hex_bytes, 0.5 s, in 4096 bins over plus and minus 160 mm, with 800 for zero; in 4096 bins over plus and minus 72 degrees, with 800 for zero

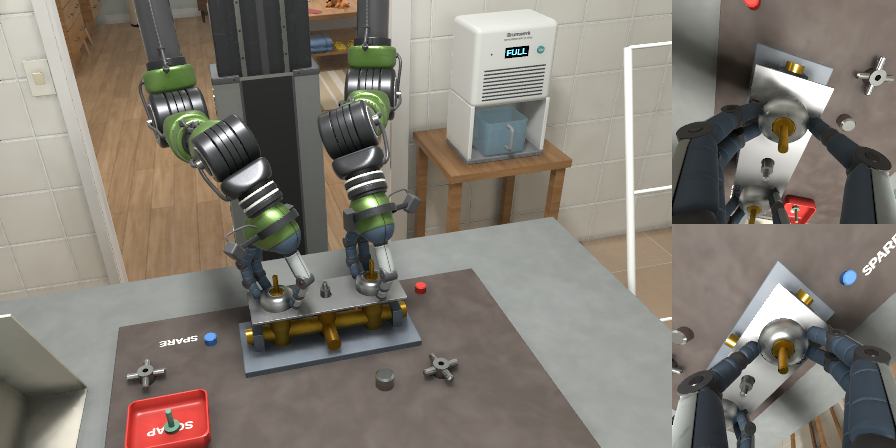R -113 577 765, -2 100 0, -83 -1 56, 48, tips 0 -34 145, 12 32 147, -12 31 147. L 32 578 795, -1 100 1, 41 1 -91, 48, tips 0 34 145, 12 -32 147, -12 -30 147. Base. Camera 693, -2 51 86, 100 4 0

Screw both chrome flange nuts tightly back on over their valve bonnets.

8078048057FE8031CD95380080E8008007F27FF8007F47FF7F88097F77FB7F81C09198008057FE80080D7FE8007F47FE800800800
